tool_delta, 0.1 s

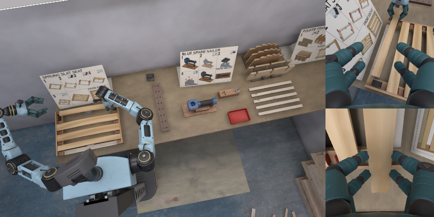R -371 1304 466, -2 100 -1, -17 1 98, 32, tips 19 -23 130, 19 25 131, -19 24 131, -19 -23 131. L -732 1103 388, 72 57 39, 47 0 -88, 51, tips 19 34 131, 19 -33 131, -19 -34 131, -19 34 131. Base. Camera 1400, 1 95 32, 100 -1 0

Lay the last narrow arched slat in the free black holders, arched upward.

R537498514499501496485t500520493i500468485m500468485r500530486 L500500500500500500501t500500500i500500500m500500500r500500500 B500500500
